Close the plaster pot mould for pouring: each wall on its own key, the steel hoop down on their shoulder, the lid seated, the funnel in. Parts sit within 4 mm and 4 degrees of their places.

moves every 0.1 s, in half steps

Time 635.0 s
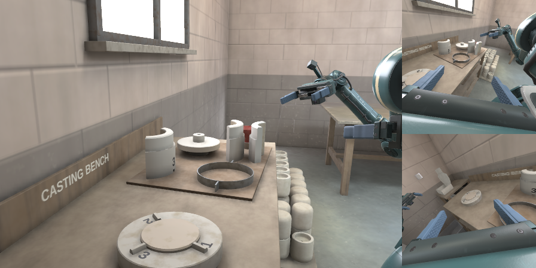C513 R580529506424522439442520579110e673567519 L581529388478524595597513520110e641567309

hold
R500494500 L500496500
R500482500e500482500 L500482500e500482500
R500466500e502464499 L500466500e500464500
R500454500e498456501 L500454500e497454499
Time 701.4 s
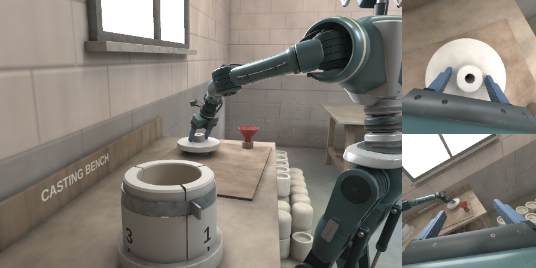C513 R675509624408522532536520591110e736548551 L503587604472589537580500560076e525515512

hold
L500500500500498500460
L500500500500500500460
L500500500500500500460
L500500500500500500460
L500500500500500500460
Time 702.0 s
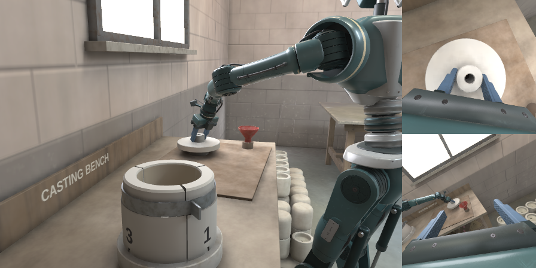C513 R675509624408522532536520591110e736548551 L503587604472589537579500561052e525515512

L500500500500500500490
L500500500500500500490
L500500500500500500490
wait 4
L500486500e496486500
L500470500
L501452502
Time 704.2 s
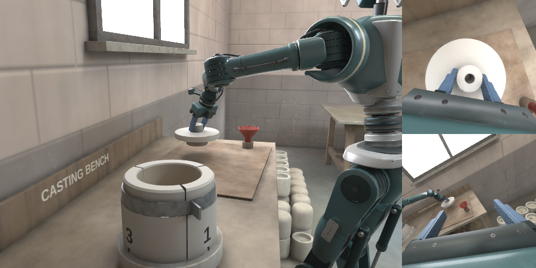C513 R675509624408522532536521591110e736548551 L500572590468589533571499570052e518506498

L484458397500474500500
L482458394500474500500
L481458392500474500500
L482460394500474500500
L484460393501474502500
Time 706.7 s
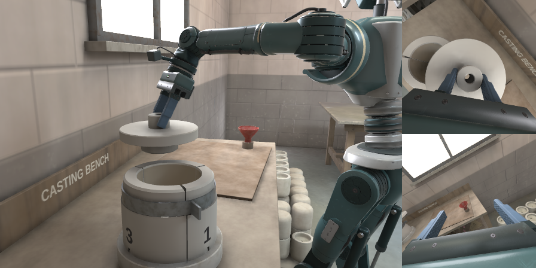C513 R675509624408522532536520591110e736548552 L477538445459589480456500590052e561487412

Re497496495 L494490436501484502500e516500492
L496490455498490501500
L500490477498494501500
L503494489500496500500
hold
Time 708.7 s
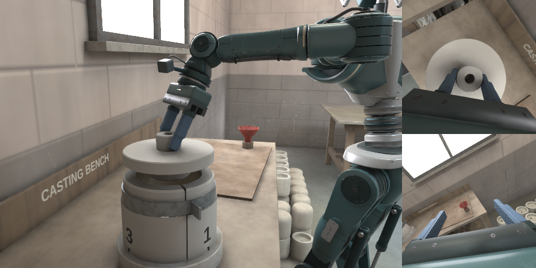C513 R675509624408522532536520591110e736548552 L486543418461589476448500585052e579488406

L503510501
L501512502
L503514501
L503512501
L504510502
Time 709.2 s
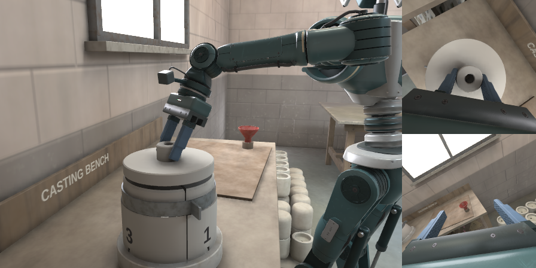C513 R675509624408522532536520591110e736548552 L486549417461589476448500585052e579489406

L502506503
L503504501
L503500501
L503498501498498501500
hold
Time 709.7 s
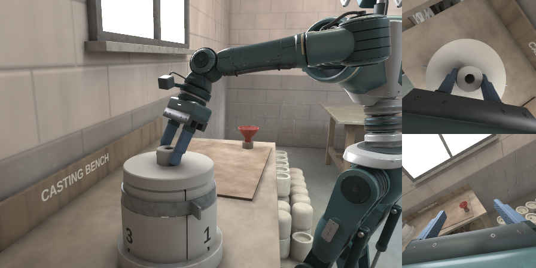C513 R675509624408522532536520591110e736548551 L486550417461589476448500585052e578489406

hold
L500504500500500500516
hold
hold
hold
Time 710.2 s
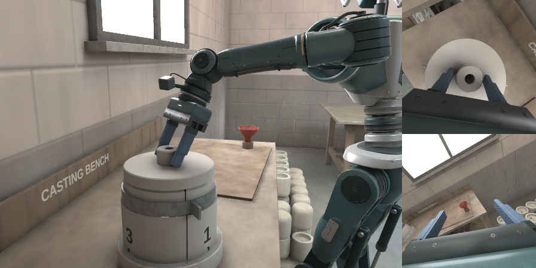C513 R675509624408522532536521591110e736548551 L486551418460589476448500585068e578489406

L502498499
L501478502e506498499
L501454509500502500540e504494500
L503440531500510500540e504490500
L502440557500518500540e498488501
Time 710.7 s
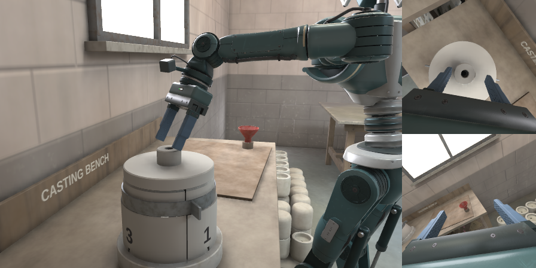C513 R675509624408522532536521591110e736548551 L487541422459588478452500588081e579488406

L502460583500524500533e488492503
L501484600499530498500e477496505
Re498496497 L501500609500530500500e466502507
L503508608500530500500e461504510
L503514608502528499500e453500515
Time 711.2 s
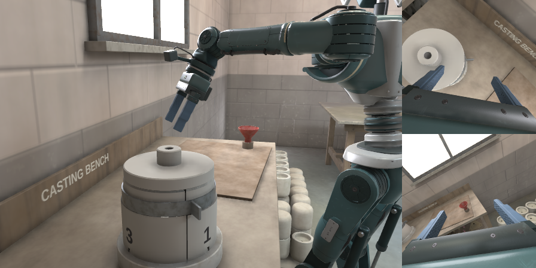C513 R675509624408522532536520591110e736548551 L487538449455589489477500597110e572487408

L505518607502526499500e448506518
L506516609500526500500e444508520
L508514608500526500500
L509516607500524500500
L509514607500524500500
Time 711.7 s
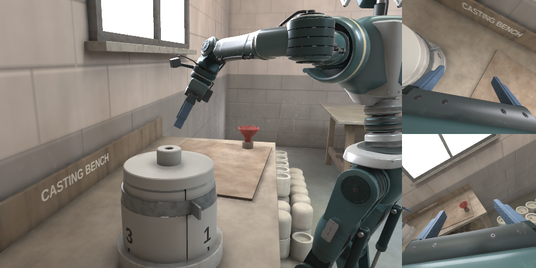C513 R675509624408522532536521591110e736548551 L489543479454589500500500600110e556488414

L514514607502524499500
L516514607502522499500
L519514608500522500500
L521514607500522500500
L524512605500520500500
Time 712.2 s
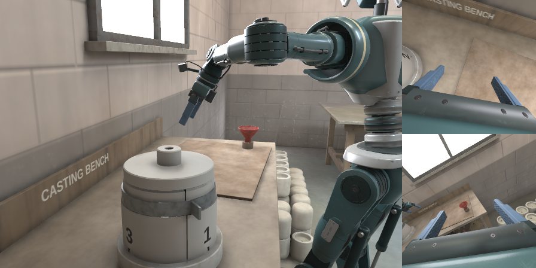C513 R675509624408522532536521591110e736548551 L494546508455589509521500598110e538490428

L529512604500520500500
L532512605502522499500
L532512602502522499500
L536514600500520500500e453512580
L540514600500520500500e459508586
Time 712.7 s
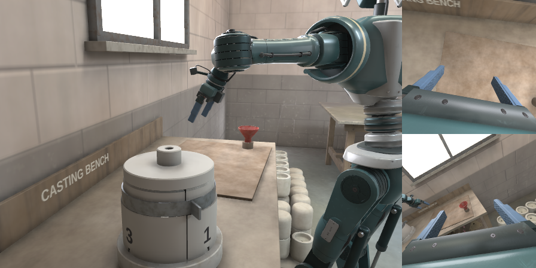C513 R675509624408522532536520591110e736548551 L503550536458589518540500592110e523494448

L543512600500522500500
L546512598500522500500
L547514596500522500500
L550514596502522499500
L553514594502522499500
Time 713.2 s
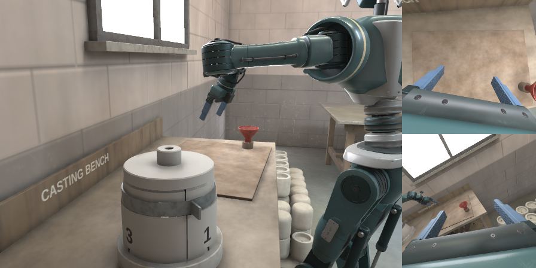C513 R675509624408522532536520591110e736548551 L516553562463589526558500582110e516498473

L555516593500524500500e497510591
L555516593500524500500e502510588
L556518592502524499500e508510586
L559520588502526499500
L559520588500526500500
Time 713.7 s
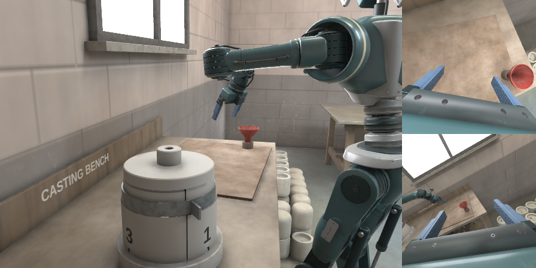C513 R675509624408522532536520591110e736548551 L531558587470589534575500566110e517501497

L561522587500528500500
L561522587502528499500
L562524586502530499500
L562524586500530500500
L561526584500530500500e543508574
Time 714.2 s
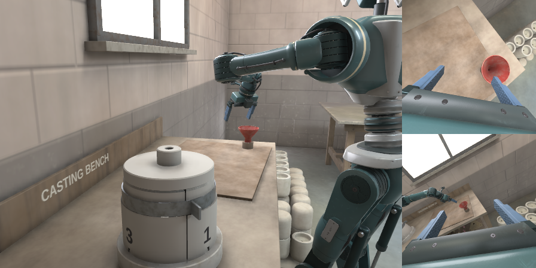C513 R675509624408522532536520591110e736548551 L548565611480590540590500544110e526506519

L559526581502530499500
L549524573503528501500
L541524559503524501500
L528522542500516500500
L516520526500510500500
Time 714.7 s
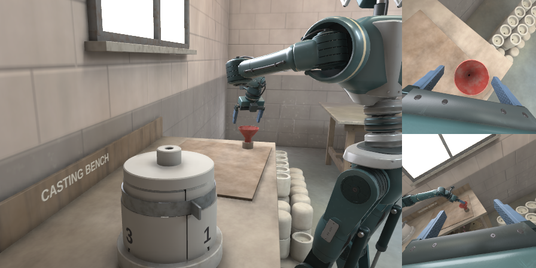C513 R675509624408522532536520591110e736548551 L559571627489589543597500524110e537509534

L507512512
L503508505502502499500
hold
hold
hold
hold
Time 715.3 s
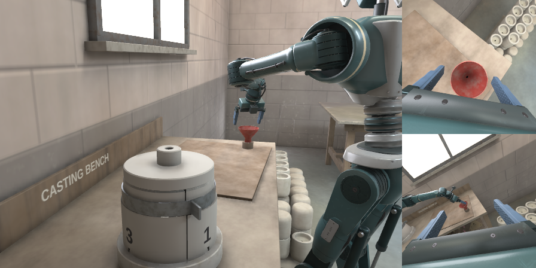C513 R675509624408522532536520591110e736548551 L560573628490589544598500522110e538510535

L506514499
L512530500
L510540501
L504540500
L500534500
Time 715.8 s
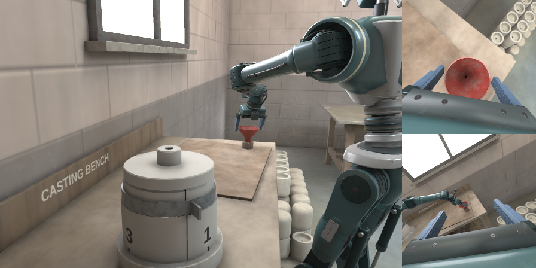C513 R675509624408522532536521591110e736548551 L562582628490589544598500522110e540514536

L500524500
L500512500
hold
hold
L500500500501500502460
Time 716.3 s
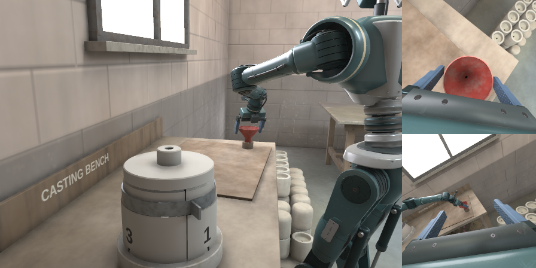C513 R675509624408522532536520591110e736548551 L562584628490589544598500522108e541516536

L500500500501500502460
L500500500500500500460
L500500500500500500460
L500500500500500500490
L500500500500502500490
L500500500500500500490
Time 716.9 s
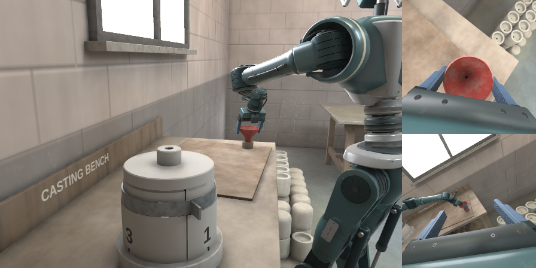C513 R675509624408522532536520591110e736548551 L562584628490589545598500522095e541516536

hold
hold
hold
hold
L500484500
L500468500
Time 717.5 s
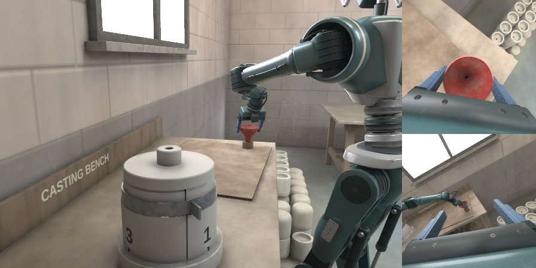C513 R675509624408522532536521591110e736548551 L562581628490589545598500522095e541515536

L500458500
L500460500
L498470501
L500482500
hold
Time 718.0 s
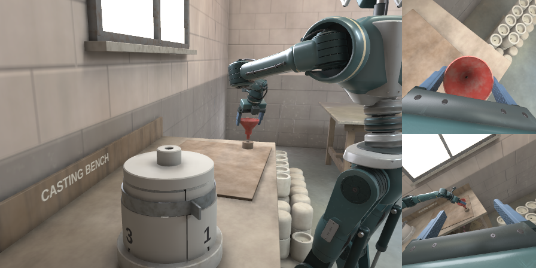C513 R675509624408522532536521591110e736548551 L562574628490589545597500522095e539511535

hold
hold
hold
L488490481500494500500
L473480460500486500500
L456470440499478498500
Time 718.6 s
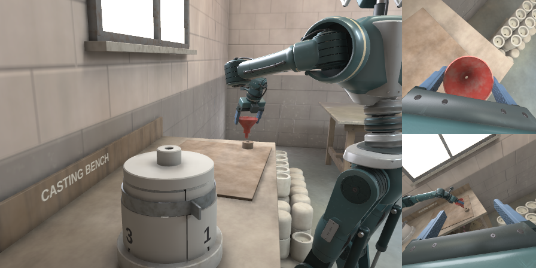C513 R675509624408522532536521591110e736548552 L558571622487589544596500529095e535510532

L449464428499474498500
L444460420500472500500e450472437
L442462416498470501500
L441462414497470499500
L439462413499472498500
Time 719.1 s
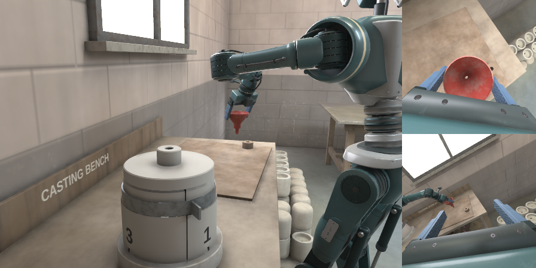C513 R675509624408522532536521591110e736548551 L543560600476589539585499553095e523504514

L439464413500472500500
L439466413498472501500
L441466412497472499500e477474420
L440468410499472498500
L442468409500474500500
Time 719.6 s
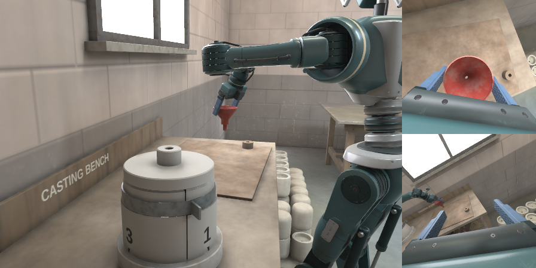C513 R675509624408522532536521591110e736548552 L527551576467589532568499573095e516498492

L444470408498474501500
L444472408497474499500
L442472406499474498500
L447474406500476500500
L449474405498476501500
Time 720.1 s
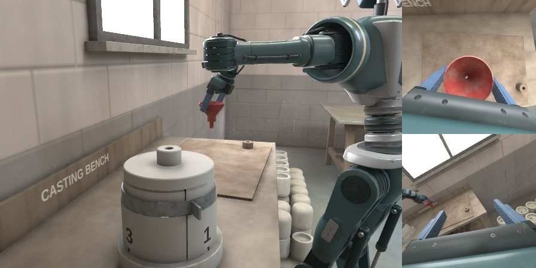C513 R675509624408522532536520591110e736548552 L512544551461589523549499587095e517495467

L450476404498476501500
L452476403500476500500
L455476401500476500500
L457476400500476500500
L459478399499476498500
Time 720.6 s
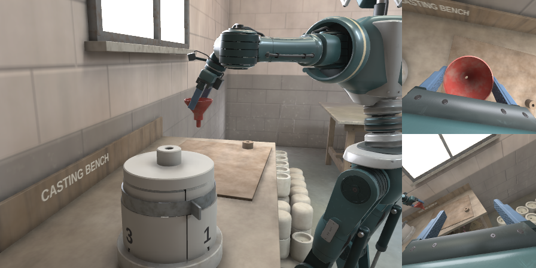C513 R675509624408522532536521591110e736548552 L500537524457589514528499596095e526492443

L462480399499476498500
L465480397498476501500
Re499500498 L467480396498476501500e555500436
L469480397500476500500e554504443
L471480396500476500500e556504449
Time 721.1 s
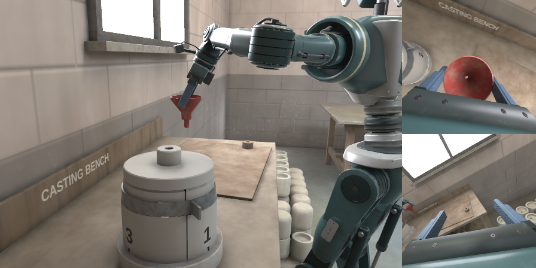C513 R675509624408522532536520591110e736548551 L491532496455589504506499600095e540491425

L472480393500474500500e554504455
L475480394500474500500
L475480394500474500500
L477480394498472501500
L479482393499472498500
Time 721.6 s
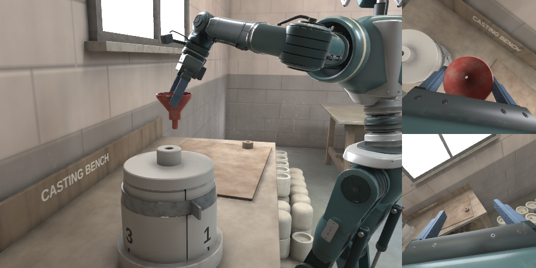C513 R675509624408522532536521591110e736548551 L484527467456589492481499598095e555491415

L479480393499472498500e535504481
L479480393500470500500e530504484
L480480395498470501500e523502488
L483482403498472501500e516500492
L484484416500476500500
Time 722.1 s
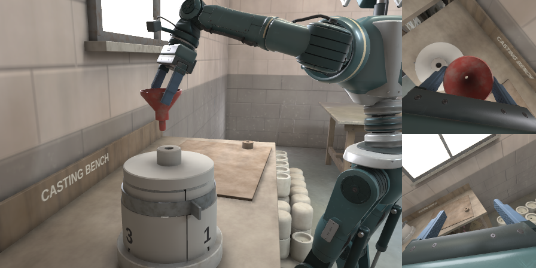C513 R675509624408522532536520591110e736548551 L479522439460590481456499590095e562492411

L487488437500482500500
L491492459500486500500
L494494475498492501500
L497496488498496501500
hold
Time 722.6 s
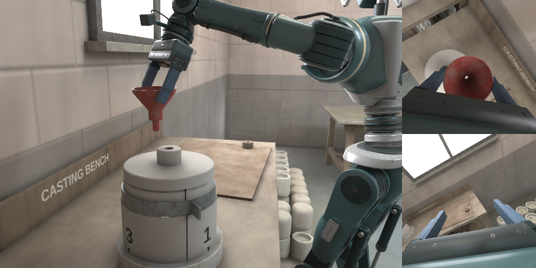C513 R675509624408522532536520591110e736548552 L477520430462590477448500585095e563491411

hold
L500500500
hold
L501500497
L509502488
L517504473
L525506461
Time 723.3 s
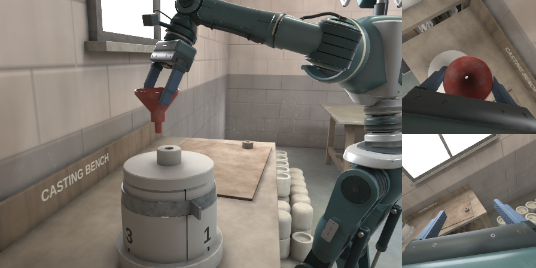C513 R675509624408522532536520591110e736548551 L479521426462589477448500585095e566491410

L528508454498500501500e544514487
L528510454
L525512461498500501500
L517516473
L507520489
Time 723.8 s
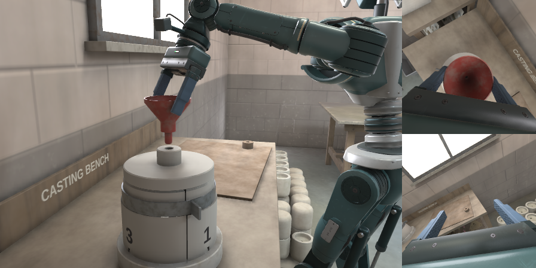C513 R675509624408522532536520591110e736548552 L485524417461589476448500585095e576493407

L502520496
L500518500
L500520500
L500522500
L500520500
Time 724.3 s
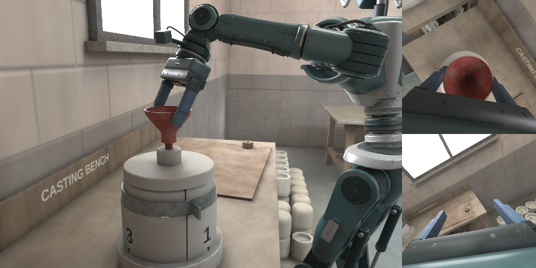C513 R675509624408522532536520591110e736548552 L485530417461589476448500585095e577494407

L500520500
L500516500
L500514500
L500508500
hold
hold
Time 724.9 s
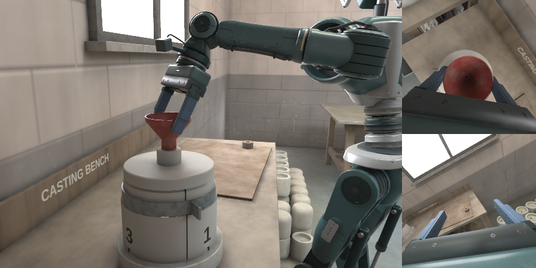C513 R675509624408522532536521591110e736548552 L485533417461589476448500585095e578495406

L499504498500500500515
hold
hold
hold
L501488502
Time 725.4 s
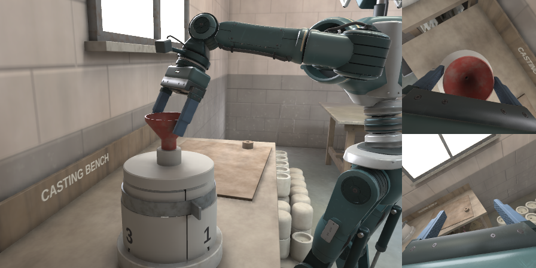C513 R675509624408522532536521591110e736548552 L485533417461589476448500585110e578495406

L501466502e494496501
L502440503e488496503
L504420507
L515426528
L532446560
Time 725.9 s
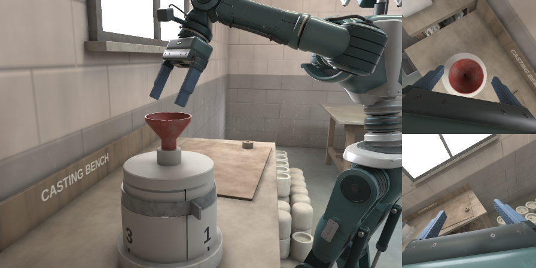C513 R675509624408522532536520591110e736548551 L487518419460589476448500585110e576492407

L545464581
L551474586
L550480585502500499500e495476503
Re501500502 L545482581e495460503
L538484570e491460505
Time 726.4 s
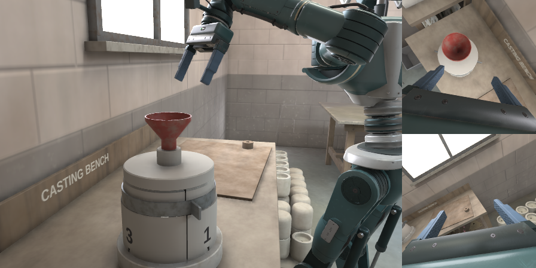C513 R675509624408522532536521591110e736548552 L499510441460589476448500585110e575486407

L531488554e493468504
L521494534e497480502
Le498486504
hold
hold
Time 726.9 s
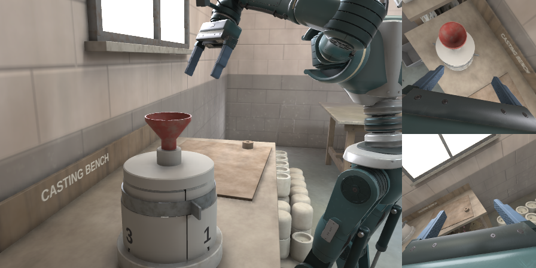C513 R675509624408522532536521591110e736548551 L504508449461589476448500585110e574481408

L500500500
hold
hold
hold
hold
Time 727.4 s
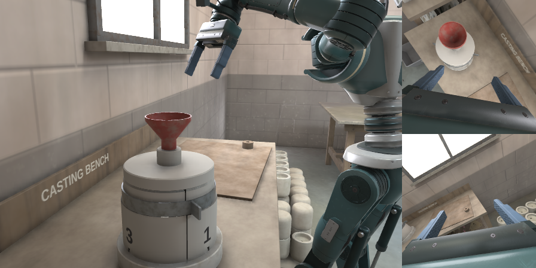C513 R675509624408522532536520591110e736548552 L504508449461589476448500585110e574481408

hold
hold
hold
hold
hold
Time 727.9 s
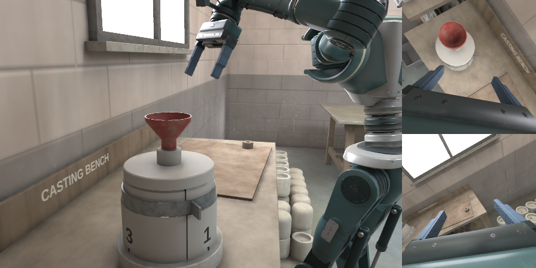C513 R675509624408522532536520591110e736548552 L504508449461589476448500585110e574481408

done
